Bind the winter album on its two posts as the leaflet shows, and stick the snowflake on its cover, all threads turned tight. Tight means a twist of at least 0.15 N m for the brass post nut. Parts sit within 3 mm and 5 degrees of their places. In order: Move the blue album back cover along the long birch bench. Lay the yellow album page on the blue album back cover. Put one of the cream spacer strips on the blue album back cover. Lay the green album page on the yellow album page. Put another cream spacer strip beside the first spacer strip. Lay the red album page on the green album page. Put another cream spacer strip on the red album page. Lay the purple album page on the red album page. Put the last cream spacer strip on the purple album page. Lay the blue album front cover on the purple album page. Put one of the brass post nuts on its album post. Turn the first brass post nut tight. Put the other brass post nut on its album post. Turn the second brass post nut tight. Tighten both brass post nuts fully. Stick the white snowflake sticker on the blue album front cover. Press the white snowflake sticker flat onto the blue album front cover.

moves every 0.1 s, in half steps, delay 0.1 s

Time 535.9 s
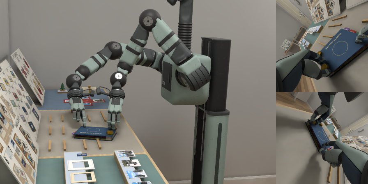C511 R436611632503599488529488405000t528566579i525596600m505534554r492531549e464539714 L472607615500600499501501600016t514476605i520448606m505446606r492466555e507500641

Ri500497501 Lt500489497i499506498m500508497r500500498
R504510500 Lt500488497i499506498
R504512500 Lr500500497
Ri499495502 Lt499490497
Ri500497502 Lt499492498r500500498
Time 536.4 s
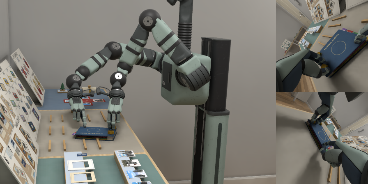C511 R436612632503599488529488405000t528566579i525598599m505534554r492531549e464539714 L472607615500600499502501600009t515472604i520453604m504446606r492466553e507500641

R504510500 Lt499495498r500500498
Ri499493503 Li499500500m501509497r500500498
R504512500 Lr500500498
Lt497496499i500501500m500506498r500500498
Lt498495499r500499498
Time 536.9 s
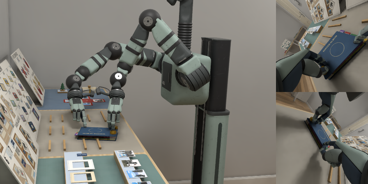C511 R436612632503599488529488405000t528566579i525599599m505534554r492531549e464539714 L471607615500600499502501600002t515467603i519454604m505451605r492466550e507500641

Ri499495503 Lt499498499i500501500
Ri499492504 Li500499500m500501500
R505502502i500494503 L502492499t499501500m500499500
R505490502i500491504 L503482501t499504502i501497501m501498501r500501504
R505480502i500491504 L503474501t499510502i501493501m501493501r500500506
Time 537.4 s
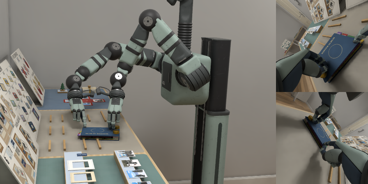C511 R437611632503599489529488405000t528566579i525599599m505534554r492531549e464538714 L472606615500600499502501600000t513465602i519454604m505453604r492465548e508499641

R504474500i500496502 L503472501t499513502i501489501m500489501r500500506
R503478501i500499500 L502480499t500514501i500488500m500488501r500500504
hold
hold
L501498502
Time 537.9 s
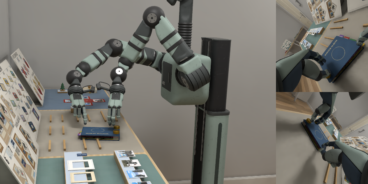C511 R437607632503599490530490405000t528566579i524592602m505534554r492531549e465535714 L472602615500600499502501600028t513481604i520440605m505440605r492466555e511497641

hold
R503498501 L503498501
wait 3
R503500501
hold
hold
R503480501 L503480501
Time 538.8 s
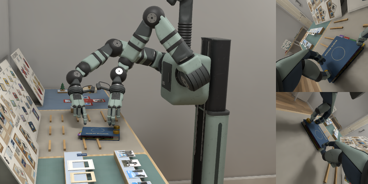C511 R437607632503600490529490405000t528566579i524592602m505534554r492531549e465535714 L472602615500600499502501600030t513482604i520439605m505439605r492466555e511497641

R503460501 L503460501
R503448501 L503450501
R504452500 L503454501
R503470501 L501472502
L501490502
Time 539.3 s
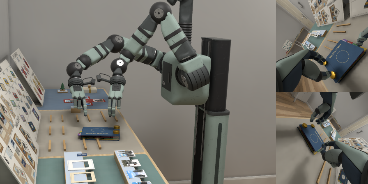C511 R437597632503600490529490405000t528566579i524592602m505534554r492531549e467530715 L472592615500600499501501600030t513482604i520439605m505439605r492466555e518492641

hold
hold
hold
hold
R503498501 L503498501
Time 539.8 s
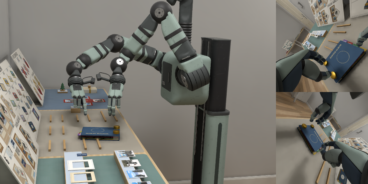C511 R437597632503600490529490405000t528566579i524592602m505534554r492531549e467530715 L472592615500600499501501600030t513482604i520439605m505439605r492466555e518492641

L504498503
hold
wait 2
B499503500
B497511500
B494523500
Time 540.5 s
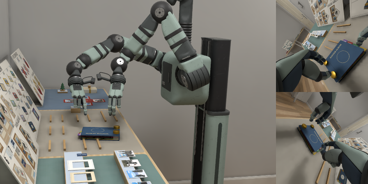C511 R437597632503599490529490405000t528566579i524592602m505534554r492531549e468530713 L472592615500600499502501600030t513482604i520439605m505439605r492466555e519492640

B491535500
B488545500
L504500494 B486553500
B484559500
B483564500
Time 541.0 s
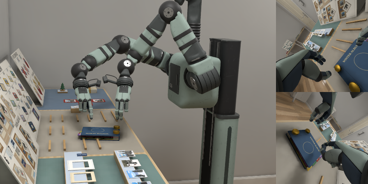C511 R448597612503599490529490405000t528566579i524592602m505534554r492531549e479530691 L483592594500600499501501600030t513482604i520439605m505439605r492466555e531492618

B483565500
B483563500
B484559500
B485553500
B488545500
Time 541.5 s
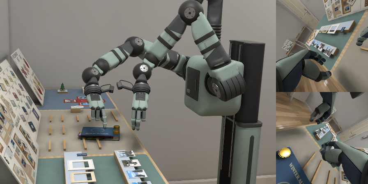C511 R464597581503600491529490405000t528566579i524592602m505534554r492531549e495530662 L499592564500600499502501600030t513482604i520439605m505439605r492466555e546492589

B491535500
B494523500
B497511500
hold
hold
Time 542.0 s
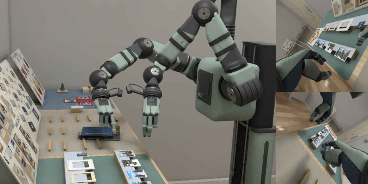C511 R470597569503600491529490405000t528566579i524592602m505534554r492531549e500530652 L505592552500600499502501600030t513482604i520439605m505439605r492466555e551492579

hold
hold
hold
hold
hold
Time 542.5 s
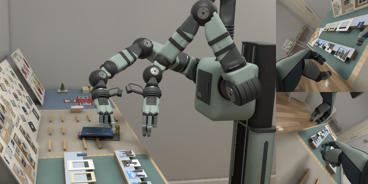C511 R470597570503600491529490405000t528566579i524592602m505534554r492531549e500530652 L505592552500600499501501600030t513482604i520439605m505439605r492466555e552492579

hold
Lt502500500i500498501
Lt520490499i501489501m500492502r500501503
Lt538473490i502467495m500473502r499497522
Lt541456477i502452483m499454496r496467544
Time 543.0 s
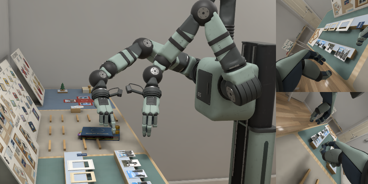C511 R470597570503600490529490405000t528566579i524592602m505534554r492531549e500530652 L505592552500600499502501600032t524478605i520432606m505435607r492467557e551492579

Lt523448465i501456478m498445481r493423530
Lt497453466i500475484m498459478r493417503
Lt489472479i500492493m499478483r498444482
Lt494490492i500498498
Lt496500503i501504504m500512510r501500499
